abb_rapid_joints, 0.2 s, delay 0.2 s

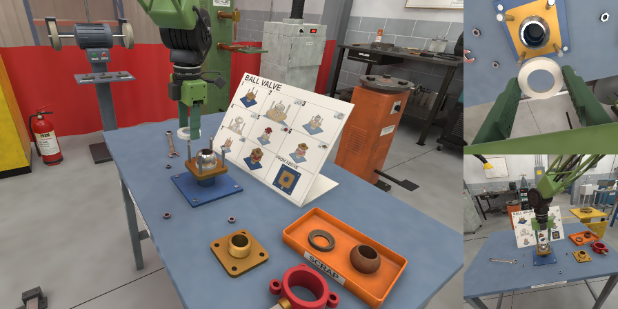R joints -13 40 87 0 53 43, 914 194 180, -1 0 -100, -51 -86 0, 59. Torso joints 588. Base. Camera 395 -186 466, 79 39 -48, 46 -89 5
MoveAbsJ [-12.8,40.5,86.7,0.0,53.2,43.1], vmax, fine, tool0;
g_MoveTo 58.7;
Set_torso [587.8];
Set_base [0.0,0.0,0.0];

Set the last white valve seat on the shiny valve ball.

MoveAbsJ [-10.7,43.9,82.1,-0.1,54.2,41.1], vmax, fine, tool0;
g_MoveTo 55.1;
Set_base [-0.2,0.0,0.0];
